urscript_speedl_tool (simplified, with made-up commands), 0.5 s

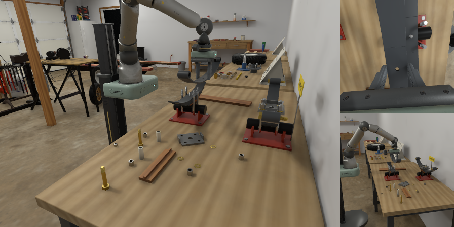R 153 215 1009, 0 100 0, -89 0 46, 45. Base. Camera 1216, -1 37 93, 100 3 0

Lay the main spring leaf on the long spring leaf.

speedl(in_tool([0.112, 0.079, 0.034, 0.00, -0.01, -0.04]), a=5)
rq_move(174)
set_base([0.000, 0.000, 0.000])
